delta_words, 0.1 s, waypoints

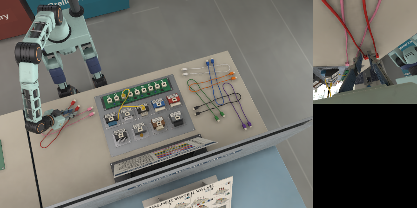R -432 1524 543, 37 76 53, -82 0 58, 23. Base. Camera 1550, 3 93 37, 100 -3 0

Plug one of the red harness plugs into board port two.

R down 2 tipaway 0 open 2 B500500500
